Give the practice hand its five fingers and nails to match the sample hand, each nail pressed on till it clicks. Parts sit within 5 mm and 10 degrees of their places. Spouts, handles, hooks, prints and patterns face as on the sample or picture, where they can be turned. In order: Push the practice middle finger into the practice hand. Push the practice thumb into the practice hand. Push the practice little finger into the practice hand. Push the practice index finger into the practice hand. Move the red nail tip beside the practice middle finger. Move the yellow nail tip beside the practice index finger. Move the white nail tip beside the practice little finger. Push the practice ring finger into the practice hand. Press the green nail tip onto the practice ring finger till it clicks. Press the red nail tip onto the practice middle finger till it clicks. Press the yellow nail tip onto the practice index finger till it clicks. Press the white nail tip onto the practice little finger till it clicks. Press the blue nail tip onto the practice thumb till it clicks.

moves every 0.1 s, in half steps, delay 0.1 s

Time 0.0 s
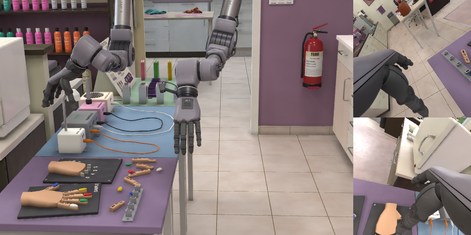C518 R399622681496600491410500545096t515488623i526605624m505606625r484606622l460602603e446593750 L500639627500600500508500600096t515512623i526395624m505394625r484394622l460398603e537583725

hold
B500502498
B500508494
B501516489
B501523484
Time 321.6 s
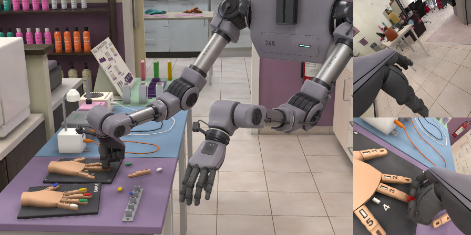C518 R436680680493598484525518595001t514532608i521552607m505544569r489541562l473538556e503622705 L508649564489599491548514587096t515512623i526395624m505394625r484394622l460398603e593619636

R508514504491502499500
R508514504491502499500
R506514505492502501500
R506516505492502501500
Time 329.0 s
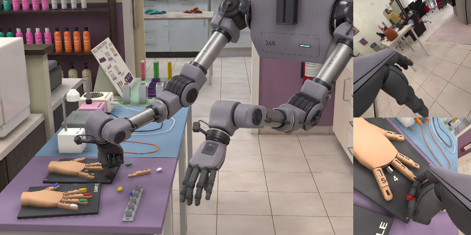C518 R438682668507598483506517598001t515533608i522555610m505544568r489541561l473538555e502615693 L509650564489599491548514587096t515512623i526395624m505394625r484394622l460398603e593619636

Rt502504499i500497499
Rt501501500i500499500
Rt500499500i500501500
hold
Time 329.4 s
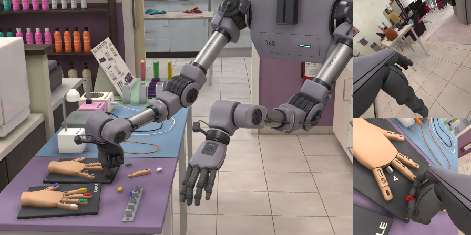C518 R438682668507598483506517598001t515533609i522555610m505544568r489541561l473538555e502615693 L509650564489599491548514587096t515512623i526395624m505394625r484394622l460398603e593619636

Ri500502500
Rt500499499
Rt500497500i500504501
Rt500494500i501510500m500500502r500500502l500500501
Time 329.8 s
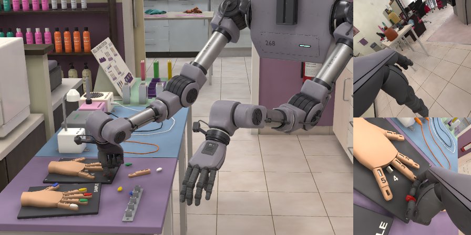C518 R438682668507598483506517598003t515531608i522556609m505544568r489541561l473538555e502615692 L509650564489599491548514587096t515512623i526395624m505394625r484394622l460398603e593619636

Rt500496500i501511500m500500504r500500503l500499503
Rt500499500i501510501m500500504r500499504l500499504
Rt501502500m500500503
Ri500505502m500500502r500500502
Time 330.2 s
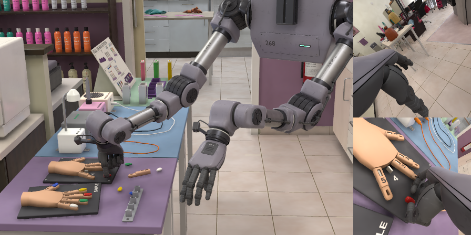C518 R438682667507598483506517598011t515528608i522564608m505544572r489540564l473537558e502615692 L509650564489599491548514587096t515512623i526395624m505394625r484394622l460398603e593619636

hold
Rt500501500
Ri500504502m500500501
hold
R501502502502500499500i500503503
R501500502505498503500
R501500502508498504500
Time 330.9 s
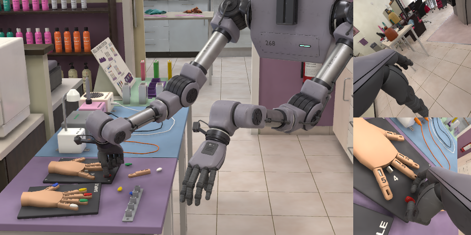C518 R438682668507599484506515599010t516529608i523565610m505544574r489540566l473537559e502615692 L509650564489599491548514587096t515512623i526395624m505394625r484394622l460398603e593619636

R503500501508498504500i500501501
R502500499507498502500
R500498500507498502500i500499500
R497498499508498504500
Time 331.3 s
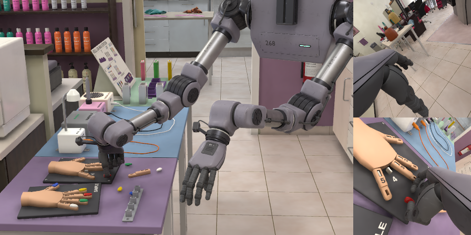C518 R438681668505599490504510599010t516529608i523566611m505544574r489540566l473537559e503614689 L509650564489599491548514587096t515512623i526395624m505394625r484394622l460398603e593619636

R499498498508498504500i500498499
R499498498508498504500i500498499
R500498500508498504500
R500496500508498504500
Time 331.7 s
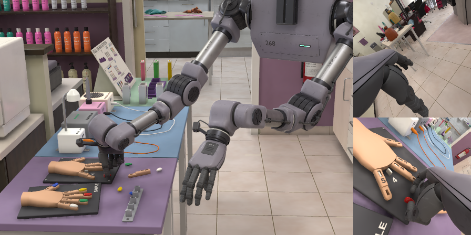C518 R437681668502600496502504600009t516529608i522564610m505544574r489540566l473537559e503613687 L509650564489599491548514587096t515512623i526395624m505394625r484394622l460398603e593619636

R502498499508498504500
hold
hold
R498500501502500499500
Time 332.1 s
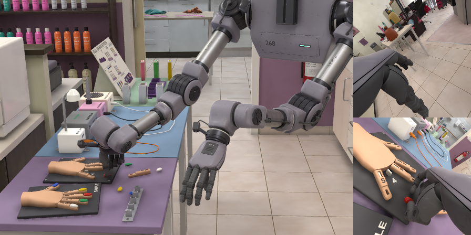C518 R438681668500600500501500600009t516530608i522564610m505544574r489540566l473537559e504612686 L509650564489599491548514587096t515512623i526395624m505394625r484394622l460398603e593619636

hold
hold
hold
hold
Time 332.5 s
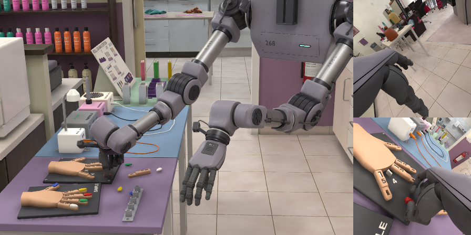C518 R437681668500600501501499600009t516530608i522564610m505544574r489540566l473537559e503612685 L509650564489599491548514587096t515512623i526395624m505394625r484394622l460398603e593619636

R502492499
R504484499
R507482496
R510488493
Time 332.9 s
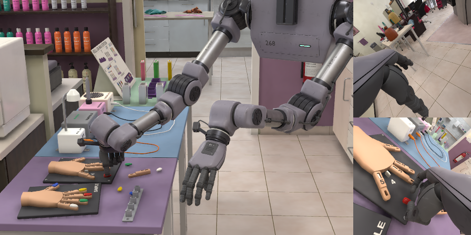C518 R438678668500600501501499600009t516530608i522564610m505544574r489540566l473537559e504613686 L509650564489599491548514587096t515512623i526395624m505394625r484394622l460398603e593619636

R506494494
hold
hold
hold
R498492501503494501500
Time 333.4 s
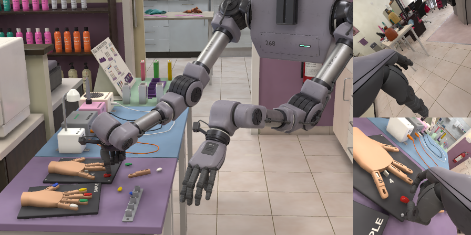C518 R439677667500600501501499600009t516530608i522564610m505544574r489540566l473537559e505614686 L509650564489599491548514587096t515512623i526395624m505394625r484394622l460398603e593619636

R496484501505484503500
R493486504509468503500
R488494510514456506500
R487498511518446509500
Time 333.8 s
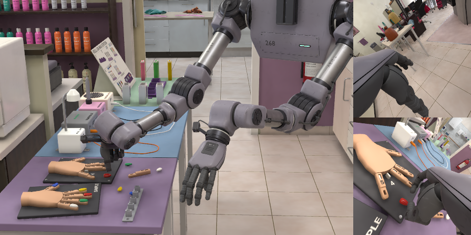C518 R438674668498600506484494598009t516530608i522564610m505544574r489540566l473537559e508618689 L509650564489599491548514587096t515512623i526395624m505394625r484394622l460398603e593619636

R485500511517440514500
R485502511515444514500
R488504510511456513500
R491506505507468510500
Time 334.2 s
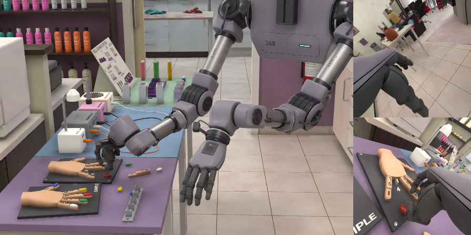C518 R434674671485598514447480582009t516530608i522564610m505544574r489540566l473537559e517627698 L509650564489599491548513587096t515512623i526395624m505394625r484394622l460398603e593619636

R495510504504478507500
R496508501501490504500
hold
hold
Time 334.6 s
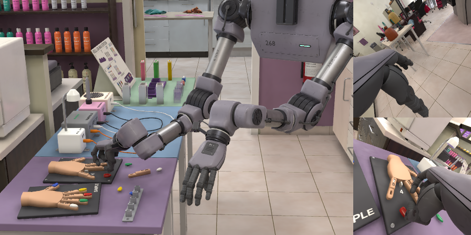C518 R433676671479597515437475573009t516530608i522564610m505544574r489540566l473537559e519629701 L509650564489599491548513587096t515512623i526395624m505394625r484394622l460398603e593619636

hold
R501508502
R501516502
R501516504
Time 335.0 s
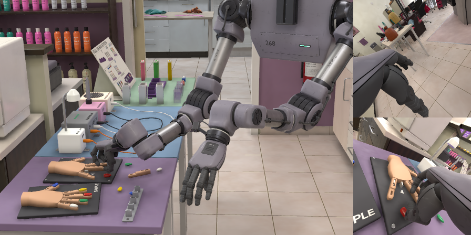C518 R432677671479597515437475574009t516530608i522564610m505544574r489540566l473537559e519629701 L509650564489599491548514587096t515512623i526395624m505394625r484394622l460398603e593619636

R499512504
R500506506
R501502508
R501502508t500499501
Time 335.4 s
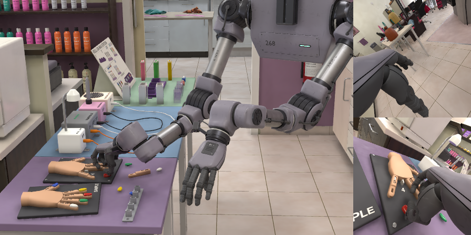C518 R432679672479597514437475574009t516530608i522564610m505544574r489540566l473537559e519630702 L509650564489599491548514587096t515512623i526395624m505394625r484394622l460398603e593619636

R498500507
R499500503502498499500
hold
R500500500500500500500
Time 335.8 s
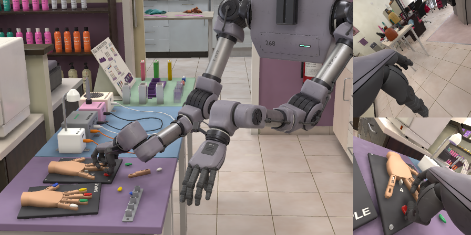C518 R432679673479597515437475573009t516529609i522564610m505544574r489540566l473537559e519630702 L509650564489599491548514587096t515512623i526395624m505394625r484394622l460398603e593619636

hold
hold
R500498500
R500494500
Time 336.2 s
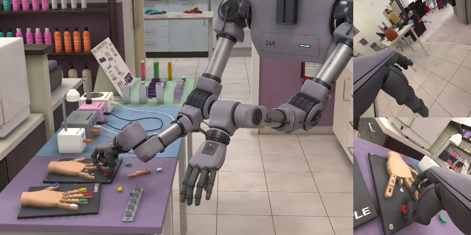C518 R432679674479597515437475573009t516529609i522564610m505544574r489540566l473537559e519630702 L509650564489599491548514587096t515512623i526395624m505394625r484394622l460398603e593619636

R502488499
R505486496
R510482493
R514478491
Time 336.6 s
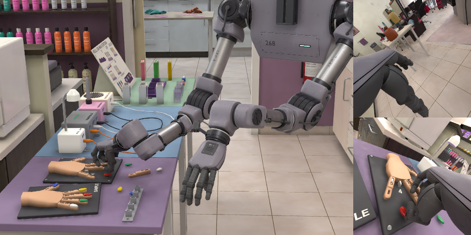C518 R433676673479597515437475573009t516529609i522564610m505544574r489540566l473537559e520630702 L509650564489599491548514587096t515512623i526395624m505394625r484394622l460398603e593619636

R510482493
hold
hold
R502502499497512497500
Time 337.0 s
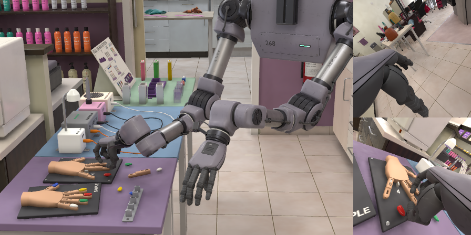C518 R435673672479597515437475573009t516529609i522564610m505544574r489540566l473537559e521631702 L509650564489599491548514587096t515512623i526395624m505394625r484394622l460398603e593619636

R503504497496522493500
R504502492494530494500
R504504492493538492500
R506504494491540490500
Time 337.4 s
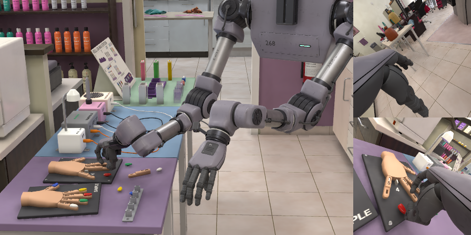C518 R436674671485598514450480585009t516529609i522564610m505544574r489540566l473537559e516626695 L509650564489599491548514587096t515512623i526395624m505394625r484394622l460398603e593619636

R505504494489538491500
R505504494489538493500
R506504492489538493500
R506504492490538495500
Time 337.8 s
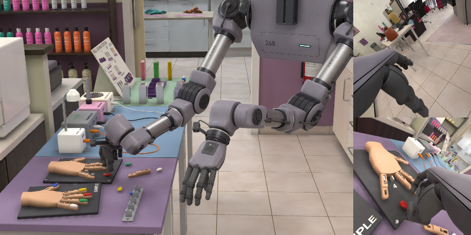C518 R437675669495599509477490597009t516529609i522564610m505544574r489540566l473537559e509619689 L509650564489599491548514587096t515512623i526395624m505394625r484394622l460398603e593619636

R505504494490538495500
R503504495490532495500
R503502495492524496500
R503502497496514499500
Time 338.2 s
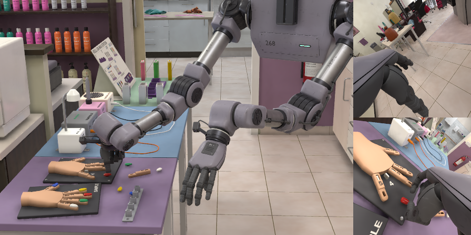C518 R438676668500600502502498600009t516529609i522564610m505544574r489540566l473537559e504612685 L509650564489599491548514587096t515512623i526395624m505394625r484394622l460398603e593619636

hold
hold
hold
R494508502
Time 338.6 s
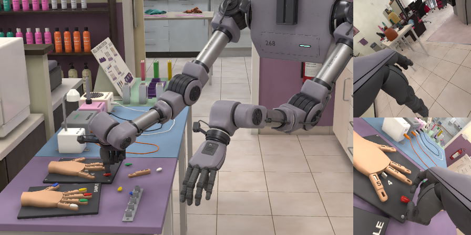C518 R439677667500600501506499600009t516529609i522564610m505544574r489540566l473537559e504612685 L509650564489599491548514587096t515512623i526395624m505394625r484394622l460398603e593619636

R491516505
R493518504500498500500
R496516501
R500510500
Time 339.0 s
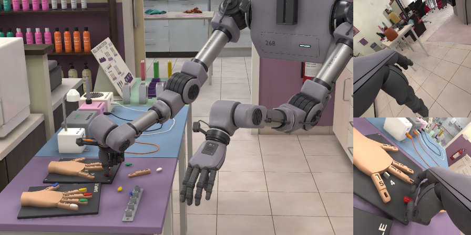C518 R437680668500600501505499600009t516529609i522564610m505544574r489540566l473537559e502610684 L509650564489599491548514587096t515512623i526395624m505394625r484394622l460398603e593619636

hold
hold
hold
R501500497
hold
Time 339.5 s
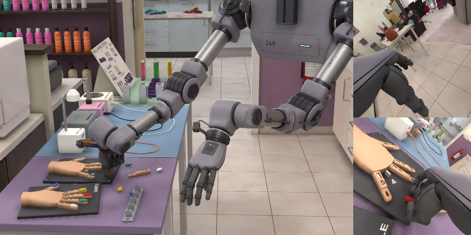C518 R438681668500600501505499600009t516529609i522564610m505544574r489540566l473537559e502610684 L509650564489599491548514587096t515512623i526395624m505394625r484394622l460398603e593619636

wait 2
Rt500504500i500496500
Rt500505500i500495500
Ri500495500
Rt500503500i500494500
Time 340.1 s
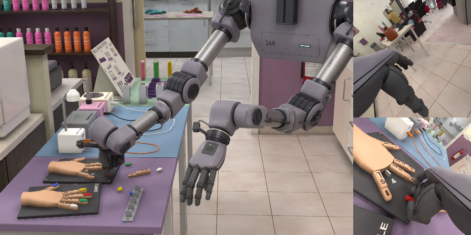C518 R438681668500600501505499600004t516533609i522560610m505544574r489540566l473537559e502610684 L509650564489599491548514587096t515512623i526395624m505394625r484394622l460398603e593619636

hold
Rt500502500
Rt500500499i500499499
Rt500501498i500497498m500500499r500500499
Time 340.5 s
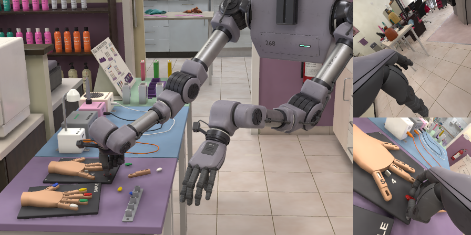C518 R438681668500600501505499600000t516535609i522555610m505544574r489540566l473537559e502610684 L509650564489599491548514587096t515512623i526395624m505394625r484394622l460398603e593619636

Rt500501500i500501500m500499500r500500501
Ri500500501r500500501
Rt500503499i500498499m500500499r500500499l500500499
Rt500502500i500501500m500501500r500500499l500500501
Rt500501500i500501500r500499500l500500501
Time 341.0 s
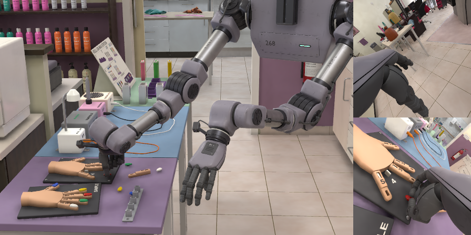C518 R438681668500600501505499600000t516537608i521554609m505543574r489540566l473537559e502610684 L509650564489599491548514587096t515512623i526395624m505394625r484394622l460398603e593619636

Ri500502501m500500501r500500501
Rt500497500i501504500
Rt500493500i501507500
Rt500492500i501508500
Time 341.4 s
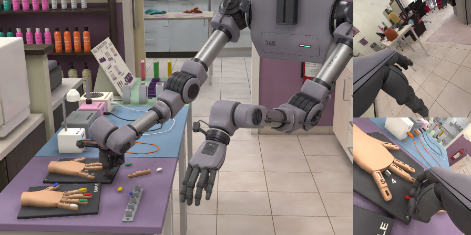C518 R438681668500600501505499600000t516536608i522557609m505544575r489540566l473537560e502610684 L509650564489599491548514587096t515512623i526395624m505394625r484394622l460398603e593619636

hold
Ri500502500
hold
R500496500
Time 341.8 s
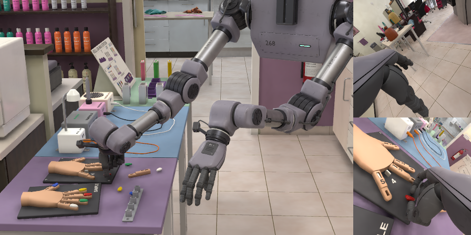C518 R438681668500600501505499600009t516529608i522564610m505544575r489540566l473537560e502610684 L509650564489599491548514587096t515512623i526395624m505394625r484394622l460398603e593619636

R500490500
R503484501
R508484499
R508488499
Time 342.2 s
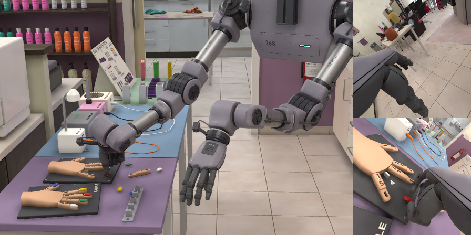C518 R438678668500600501505499600009t516529608i522564610m505544575r489540566l473537560e504612686 L509650564489599491548514587096t515512623i526395624m505394625r484394622l460398603e593619636

hold
hold
R500500500
hold
R501496502500496500500t500499500i500501500
